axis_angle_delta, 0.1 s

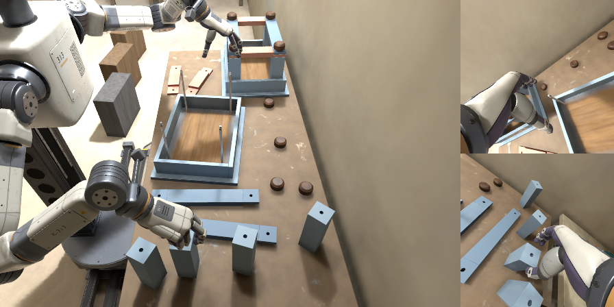R 451 -450 182, 0 0 -100, 99 -13 0, 61, tips 15 9 124, 24 84 125, 6 85 125, -10 40 66, -22 39 60. L 557 179 281, 0 0 -100, -100 0 0, 96, tips 15 12 123, 21 -106 124, 4 -106 125, -13 -107 122, -28 -104 102. Camera 560 -798 821, 2 68 -73, 100 -3 -1

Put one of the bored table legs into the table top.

right position: 0.0 0.0 -1.9; rotation: 0.71 -0.20 -0.67 0.3; thumb: 0.0 0.0 0.0; index: 0.0 -0.1 0.0; middle: 0.0 0.0 0.0; ring: 0.0 0.0 0.0; little: 0.0 0.0 0.0
left position: 0.0 0.0 0.0
